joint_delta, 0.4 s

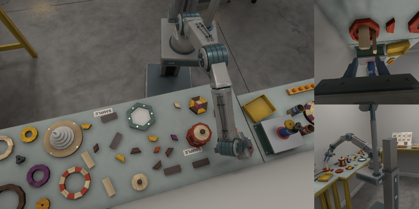R joints -6 56 6 63 44 71 -112, 671 268 131, -17 70 -69, -97 -24 0, 46. Torso joints 545. Base. Camera 857 -223 1097, -37 6 -93, 0 100 6

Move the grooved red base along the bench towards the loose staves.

R494514521492512501494500 B500500500
